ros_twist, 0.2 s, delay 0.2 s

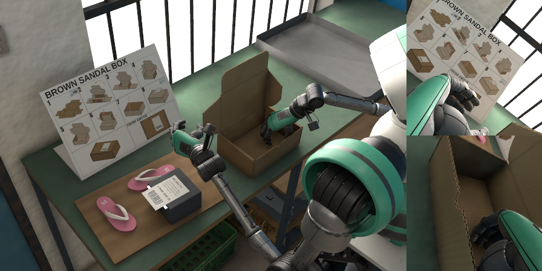R 439 -100 839, 4 -11 -99, 65 76 -6, 34, tips 15 22 124, 21 71 125, 4 72 126, -13 72 122, -27 75 109. L 570 172 981, 57 -78 -28, -81 -59 -1, 35, tips 16 -22 125, 21 -72 126, 4 -72 125, -12 -72 122, -28 -75 109. Base. Camera -190 792 1867, 54 -48 -69, -66 -75 1

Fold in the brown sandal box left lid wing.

right_twist: {linear: {x: 0.000, y: 0.000, z: 0.000}, angular: {x: 0.00, y: 0.00, z: 0.00}}
right_gripper: {position: 0.040}
right_thumb: {thumb_x: 0.000, thumb_y: 0.000, thumb_z: 0.000}
right_index: {index_x: 0.003, index_y: 0.007, index_z: 0.001}
right_middle: {middle_x: 0.000, middle_y: 0.000, middle_z: 0.000}
right_ring: {ring_x: 0.000, ring_y: 0.000, ring_z: 0.000}
right_little: {little_x: 0.000, little_y: 0.000, little_z: 0.000}
left_twist: {linear: {x: 0.001, y: 0.003, z: 0.000}, angular: {x: 0.00, y: 0.00, z: 0.00}}
left_gripper: {position: 0.035}
left_thumb: {thumb_x: -0.007, thumb_y: 0.002, thumb_z: 0.000}
left_index: {index_x: 0.000, index_y: 0.000, index_z: 0.000}
left_middle: {middle_x: 0.000, middle_y: 0.000, middle_z: 0.000}
left_ring: {ring_x: 0.000, ring_y: 0.000, ring_z: 0.000}
left_little: {little_x: 0.000, little_y: 0.000, little_z: 0.000}
cmd_vel: {linear: {x: 0.000, y: 0.000}, angular: {z: 0.00}}
